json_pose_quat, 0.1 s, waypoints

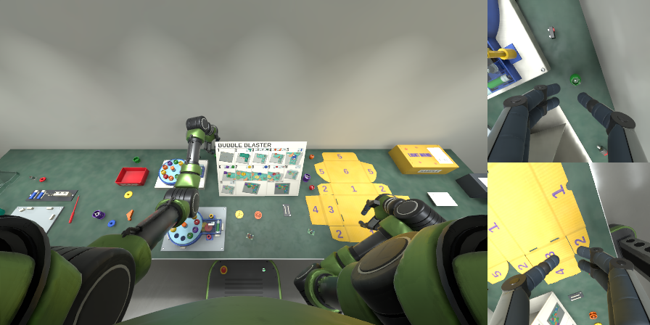R 301 -481 912, 0 0 -100, -94 34 0, 26, tips 0 -23 146, 12 21 147, -12 21 147. L 716 173 846, -3 1 -100, 87 -50 -3, 26, tips 0 22 146, 12 -21 147, -12 -21 147. Base. Head 0 54. Camera 106 -1 1565, 58 0 -81, 0 -100 0
{"right": {"position": [0.301, -0.481, 0.912], "rotation": [0.001, 0.575, -0.818, -0.001], "gripper": 0.026, "thumb": [0.000, -0.023, 0.146], "index": [0.012, 0.021, 0.147], "middle": [-0.012, 0.021, 0.147]}, "left": {"position": [0.716, 0.173, 0.846], "rotation": [0.013, -0.865, -0.501, 0.011], "gripper": 0.026, "thumb": [0.000, 0.022, 0.146], "index": [0.012, -0.021, 0.147], "middle": [-0.012, -0.021, 0.147]}, "base": [0.000, 0.000, 0.000], "head": [0.000, 0.950]}

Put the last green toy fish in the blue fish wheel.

{"right": {"position": [0.301, -0.481, 0.913], "gripper": 0.027, "index": [0.012, 0.020, 0.147], "middle": [-0.012, 0.022, 0.147]}, "left": {"position": [0.719, 0.172, 0.838], "gripper": 0.033, "thumb": [0.000, 0.027, 0.146], "index": [0.012, -0.025, 0.147], "middle": [-0.012, -0.025, 0.147]}, "head": [-0.003, 0.945]}
